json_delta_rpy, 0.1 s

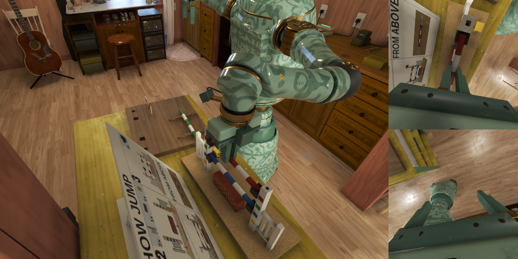R 337 -237 286, 0 0 -100, 0 -100 0, 110. L 485 552 169, 1 -2 -100, -98 -19 0, 11. Base. Camera 675 860 559, -24 -72 -65, -95 32 -1

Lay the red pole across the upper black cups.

{"left": {"grip": 0.25}}
